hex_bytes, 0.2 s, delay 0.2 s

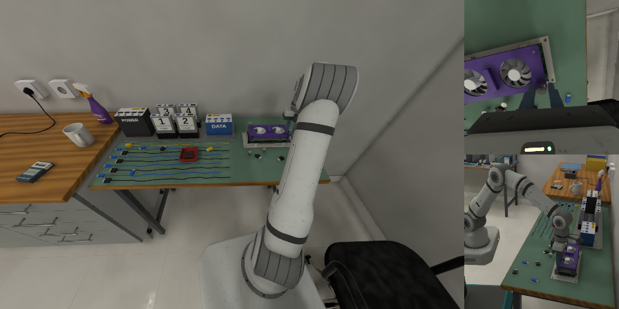R 305 497 650, 0 100 0, 100 0 -9, 26. Camera 590, 0 72 69, 100 0 0

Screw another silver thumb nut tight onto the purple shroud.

8048008038038022E0C2C
